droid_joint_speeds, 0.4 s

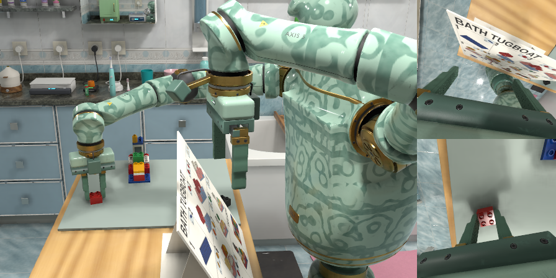R joints 94 21 -99 50 -116 96 -99, 634 -221 30, 0 -1 -100, -99 -15 0, 31. L joints 158 54 -127 108 164 -117 84, 405 295 314, -1 1 -100, 0 -100 -1, 110. Torso joints 315. Base. Camera 591 967 619, -21 -91 -35, -98 22 0

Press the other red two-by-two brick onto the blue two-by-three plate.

[0.02, 0.00, 0.00, -0.01, 0.00, 0.02, -0.01, 0.82, 0.00, 0.00, 0.00, 0.00, 0.00, 0.00, 0.00, 0.00, 0.000, 0.000, 0.000, 0.000]
